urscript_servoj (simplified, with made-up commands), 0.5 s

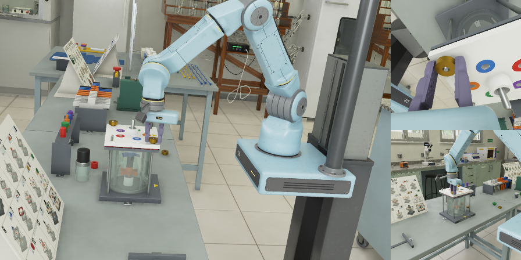R joints -40 38 -29 103 11 53 86, 537 180 982, 0 1 -100, 98 -18 0, 25. Torso joints 566. Base. Camera 664 1474 1421, -19 -94 -29, -98 16 12
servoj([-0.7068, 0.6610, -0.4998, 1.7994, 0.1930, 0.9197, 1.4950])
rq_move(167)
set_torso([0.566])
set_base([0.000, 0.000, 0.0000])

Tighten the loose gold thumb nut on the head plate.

servoj([-0.9142, 0.7444, -0.8365, 1.8494, 0.4504, 1.0261, 2.3500])
rq_move(195)
set_base([0.000, 0.000, 0.0001])
